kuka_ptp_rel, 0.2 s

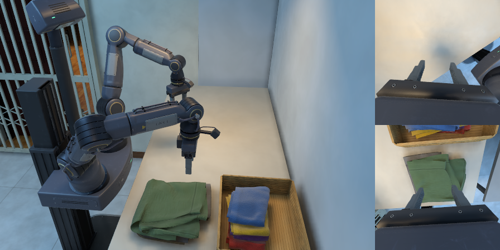R joints 25 34 55 82 -45 90 32, 491 -206 262, -3 0 -100, 0 -100 0, 66. L joints 47 8 48 107 -27 71 -34, 382 292 232, 0 0 -100, -70 -71 0, 60. Torso joints 484. Base. Camera 591 -1095 973, -10 85 -52, 99 11 -1

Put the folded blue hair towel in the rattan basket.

R: PTP_REL {A1 1.54, A2 -3.80, A3 0.97, A4 3.45, A5 3.81, A6 1.28, A7 0.48}
R: GRIP(69.3)
